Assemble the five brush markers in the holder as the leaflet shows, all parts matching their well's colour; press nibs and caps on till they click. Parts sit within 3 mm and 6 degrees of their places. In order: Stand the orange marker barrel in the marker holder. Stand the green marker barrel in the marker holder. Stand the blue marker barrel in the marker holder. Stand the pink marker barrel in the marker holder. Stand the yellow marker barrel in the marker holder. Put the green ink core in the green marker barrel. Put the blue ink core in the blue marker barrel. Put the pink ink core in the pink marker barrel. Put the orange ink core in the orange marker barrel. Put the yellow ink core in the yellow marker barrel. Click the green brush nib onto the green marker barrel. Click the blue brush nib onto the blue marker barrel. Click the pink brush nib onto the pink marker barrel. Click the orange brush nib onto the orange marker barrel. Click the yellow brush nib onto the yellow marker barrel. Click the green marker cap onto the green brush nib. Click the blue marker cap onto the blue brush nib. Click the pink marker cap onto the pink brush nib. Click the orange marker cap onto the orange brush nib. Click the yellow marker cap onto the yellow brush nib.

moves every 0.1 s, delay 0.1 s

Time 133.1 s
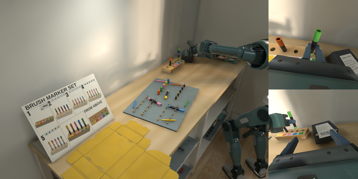C532 R650667683412518545546500589110e762630630 L602666678437541567573499569016e622614572

L503512517504506503500
L501510508503503502500
L499506502
hold
hold
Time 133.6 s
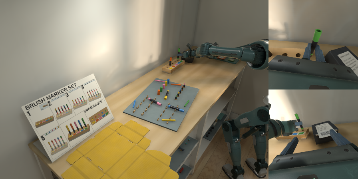C532 R650667683412518545546500589110e762630630 L604671684441534573578499563016e625620577

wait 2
L500504499
L500507498
L500508499
L499506500
L500506500
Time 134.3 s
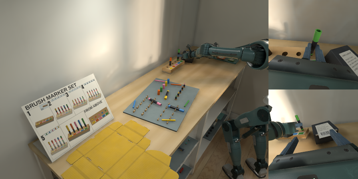C532 R650667683412518545546500589110e762630630 L603673684441534573578499563016e625621577

L500506500
hold
hold
hold
L501511500499500500500
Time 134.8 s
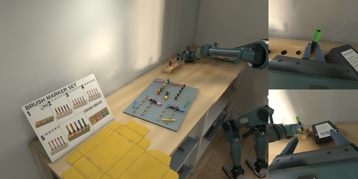C532 R650667683412518545546500589110e762630630 L603675684441534573578499563016e626622577

L501520500
L501518500
L500508500500500499515
L500501500500500499513
hold
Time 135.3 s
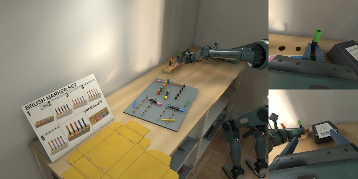C532 R650667683412518545546500589110e762630630 L604681684441534573578499563018e627625579

hold
hold
hold
L503498496
L507495491e495493496
L509492483499498500500
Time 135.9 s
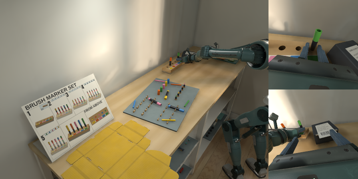C532 R650667683412518545546500589110e762630630 L604681683441535573578499563029e627625578

L509489475498495499500
L505489469497490497500
L500491466496486495500
L495493465495484494500
L493496464495483494500
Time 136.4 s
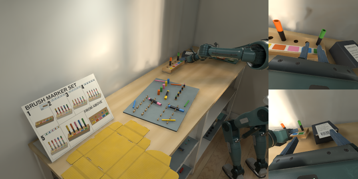C532 R650667683412517545546500589110e762630630 L607677672435539566571499571029e622619571

L492497464495482494500
L492498464495481493500
L492499464496481492500e496492493
L493499465497481492500e496493492
L493499465497482493500
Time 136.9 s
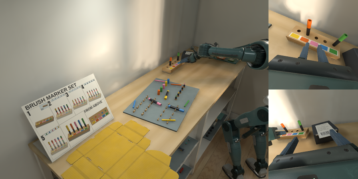C532 R650667683412517545546500589110e762630630 L603675651424553537543499591029e619616566

L493500464497482492500
L493500465498482492500
L494499466498481492500
L494500466499481492500
L494500466500482492500
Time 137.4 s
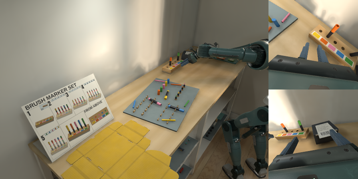C532 R650667683412517545546500589110e762630630 L600674634424564512514499599029e616615560

L494500466500482492500
L495500466500482492500
L496500467501483492500
L495500467502483492500
L495500467502482492500
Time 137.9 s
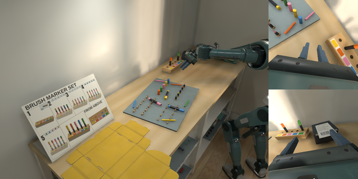C532 R650667683412517545546500589110e762630630 L597674615436576486478499598029e614615551

L495501467502482493500
L496501468503482493500
L496500469504482493500
L496500469504482493500
L495500469504482494500
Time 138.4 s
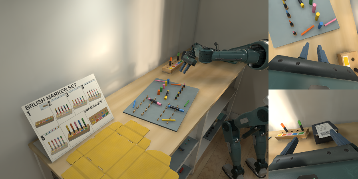C532 R650667683412517545545500589110e762630630 L594674597454585473447499585029e612615538

L495500469505482494500
L496500469506482494500
L496501470506483494500
L495501470506483495500
L495501471506482495500
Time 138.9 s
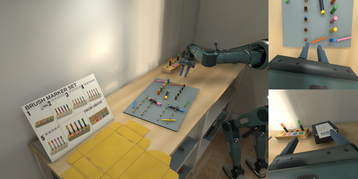C532 R650667683412517545545500589110e762630630 L592674583472591469425499566029e612614523

L496501470506482496500
L495501471507482496500
L495500471507482497500
Re499500500 L494500471508482498500e511503469
L494501472508483498500
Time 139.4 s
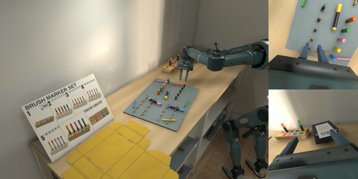C532 R650667683412517545545500589110e762630630 L589675566490596475406500535029e616613507

L494501472508483498500
L494501471507482499500
L494501472508482499500
L493501472508483500500
L493501472508483500500e519506474
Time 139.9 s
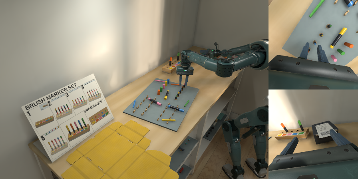C532 R650667683412517545545500589110e762630630 L586675552499599486400499506029e624614492

L493501472508483501500e520508475
L493501472508482502500
L493501472507482502500
L492501473507482502500
L491502472507482503500
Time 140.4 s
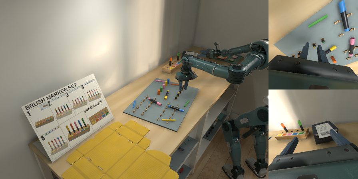C532 R650667683412517545545500589110e762630630 L582676536499600502404500471029e634617479

L491502471507483504500
L491502471507483504500e523510483
L491502472507482504500e521512486
L491503472506482505500
L491503471506483506500
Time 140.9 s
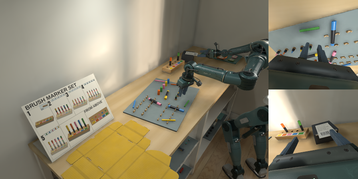C532 R650667683412517545546500589110e762630630 L577676521490598514419500441029e645622470

L491504471506483506500
L491506472505483506500
L491507474504484505500
L493507480503488504500
L496506487502492503500
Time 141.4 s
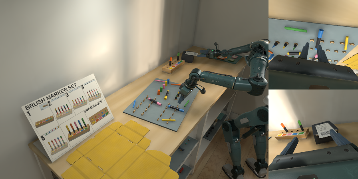C532 R650667683412518545546500589110e762630630 L572679506475595518441500419029e655626465

L498504494
hold
L500500500
hold
hold
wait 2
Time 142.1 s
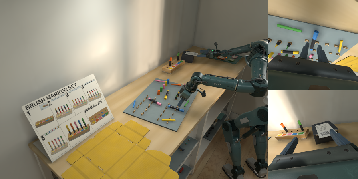C532 R650667683412517545546500589110e762630630 L571681502471594518447500415029e657627464

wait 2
L500507500
L500514499501500500500
L500521499
L500523499e502513502
L500518499
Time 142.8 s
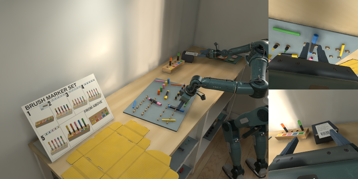C532 R650667683412518545546500589110e762630630 L571687502471594519447501415029e657629465

L500510500
L500504500
hold
hold
L500500500500500501471
hold
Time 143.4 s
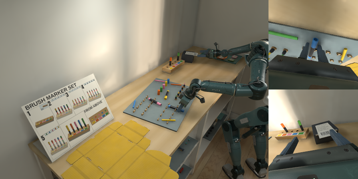C532 R650667683412518545546500589110e762630630 L571691502471594519447501415029e657632465

L500500500500500500500
L500500500
hold
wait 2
L500497500
L500493500
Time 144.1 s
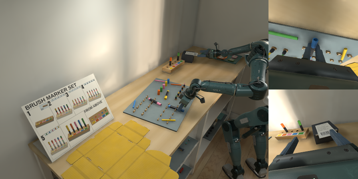C532 R650667683412518545546500589110e762630630 L571691502471594519447500415016e658632465

L500486500
L500480500
L500478500
L500481500
L500490500
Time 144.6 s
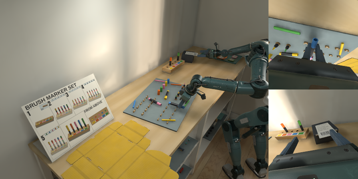C532 R650667683412517545546500589110e762630630 L571683502471594519447500415016e658629464

hold
L500500500
hold
L500499501
L501497505499498499500
L502495511498495497500
L504492521497491495500
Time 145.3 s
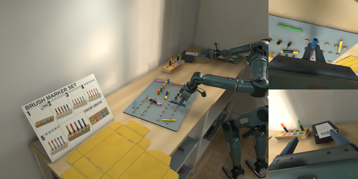C532 R650667683412518545546500589110e762630630 L571680503471594518448500415016e657627464

L505490529497487493500e478490510
L507490535496485491500e473491514
L507492537497484490500
L508493538497484490500
L508493539498484489500
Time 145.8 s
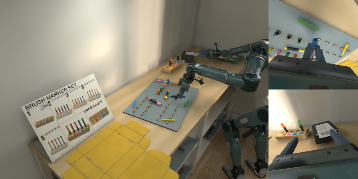C532 R650667683412518545546500589110e762630630 L574676518481598507469500405016e646622470

L508494539498484489500
L508494539499483489500
L508494540499484490500
L508494539500484490500e477499527
L508495540501484489500e479501528
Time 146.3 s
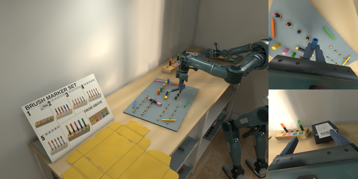C532 R650667683412518545546500589110e762630630 L579673538500600500498500400016e630618483

L508495540502484489500
L508495541502484490500
L508495541503484490500
L508495541504484490500
L508494541504483490500
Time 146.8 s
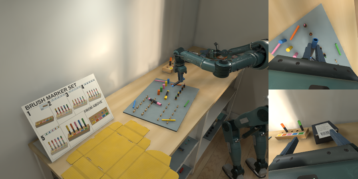C532 R650667683412518545546500589110e762630630 L583670560519598506528500404016e620617498

L507494542504484491500
L507495542505484491500
L507496542506484491500
L507495542507484491500
L507495543507484492500
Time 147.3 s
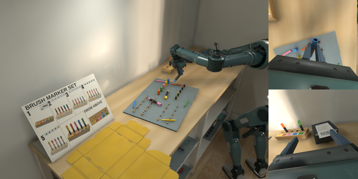C532 R650667683412518545546500589110e762630630 L587667582532592521555500416016e615614510

L506495542507484492500
L505495543508484492500
L505494542509484493500
L505495543509483494500
L505495543509483494500
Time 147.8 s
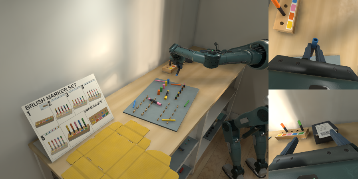C532 R650667683412518545546500589110e762630630 L591664605536583543577500436016e613613519

L505495543509484495500
L504495542510484495500
L504495543510484496500
L504496542510484496500
L504495543511484497500
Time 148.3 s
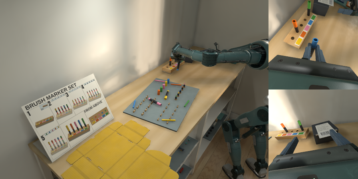C532 R650667683412518545546500589110e762630630 L593662627528571565592499462016e612613525

Re501500500 L502496542511483498500e499497514
L503496542511484499500
L502496541511484499500
L502499541510483500500
L501498539510484500500
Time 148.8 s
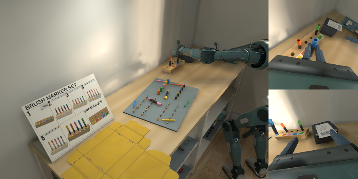C532 R650667683412518545546500589110e762630630 L595660650508555583600499490016e612612534

L502498531509488501500
L503500522506492501500
L504501517505494500500
L501500515504494500500e509470529
L498498514504494501500e509478527
